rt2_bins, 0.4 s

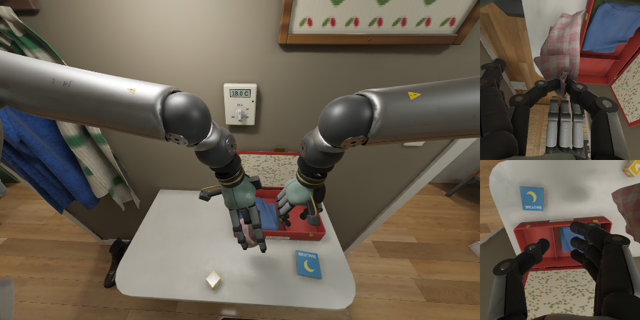R 399 -142 302, 0 0 -100, 0 100 0, 29, tips 0 -24 145, 23 22 147, 0 22 147, -23 22 147. L 383 -19 324, 1 -34 -94, 100 1 0, 1, tips 0 13 144, 23 -78 145, 0 -6 144, -23 -89 140. Base. Camera 140 4 714, 77 4 -64, 5 -100 0

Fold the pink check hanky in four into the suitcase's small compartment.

0 127 125 128 130 127 143 179 128 124 128 128 132 128 128 132 128 128 132 128 128 128 128 128 128 128 255 128 128 128 128 128 128 128 128 128 128 128 128 128 128 128
